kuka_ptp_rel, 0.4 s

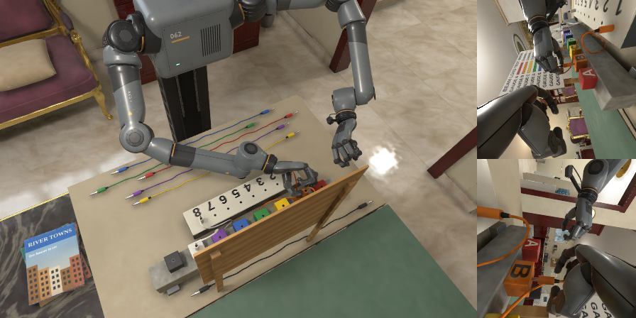R joints 48 26 -66 77 -44 -15 42, 678 115 1013, 90 11 -41, 2 95 30, 12, tips 17 26 107, 26 66 109, 6 43 75, -13 40 67. L joints 72 85 -99 92 -109 -24 144, 669 291 1042, 90 11 -43, -24 93 -27, 13, tips 17 -26 108, 26 -67 109, 6 -44 75, -13 -41 67. Torso joints 722. Base. Camera 931 -297 1896, -44 26 -86, 47 88 3

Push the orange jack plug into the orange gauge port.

R: PTP_REL {A1 1.13, A2 0.64, A3 -1.00, A4 0.55, A5 2.00, A6 -0.56, A7 -0.25}
R: GRIP(8.8)
R: SET_thumb({thumb_x 0.7, thumb_y 3.9, thumb_z -1.1})
R: SET_index({index_x -0.1, index_y -3.0, index_z -1.1})
R: SET_ring({ring_x 0.1, ring_y 0.0, ring_z -1.1})
